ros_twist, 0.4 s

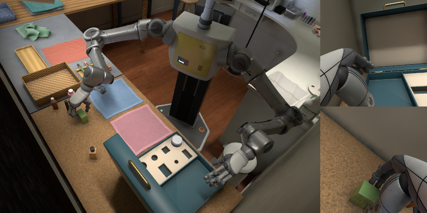R 618 -379 59, -1 0 -100, 94 -35 -1, 45, tips 14 20 134, 26 82 135, 7 82 136, -11 44 71. L 615 324 151, 27 -54 -80, -94 5 -34, 104, tips 9 10 133, 25 -112 135, 6 -113 135, -11 -113 131. Base. Camera 1119 235 1016, -61 -23 -76, -46 88 11

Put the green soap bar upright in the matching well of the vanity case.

right_twist: {linear: {x: 0.001, y: -0.002, z: 0.000}, angular: {x: 0.00, y: 0.00, z: 0.00}}
right_gripper: {position: 0.043}
right_thumb: {thumb_x: 0.002, thumb_y: 0.006, thumb_z: -0.001}
right_index: {index_x: -0.001, index_y: -0.007, index_z: 0.000}
right_middle: {middle_x: 0.000, middle_y: -0.009, middle_z: 0.000}
right_ring: {ring_x: 0.000, ring_y: 0.000, ring_z: 0.000}
left_twist: {linear: {x: 0.000, y: 0.000, z: 0.000}, angular: {x: 0.00, y: 0.00, z: 0.00}}
left_gripper: {position: 0.104}
left_thumb: {thumb_x: 0.000, thumb_y: 0.000, thumb_z: 0.000}
left_index: {index_x: 0.000, index_y: 0.000, index_z: 0.000}
left_middle: {middle_x: 0.000, middle_y: 0.000, middle_z: 0.000}
left_ring: {ring_x: 0.000, ring_y: 0.000, ring_z: 0.000}
cmd_vel: {linear: {x: 0.000, y: 0.000}, angular: {z: 0.000}}
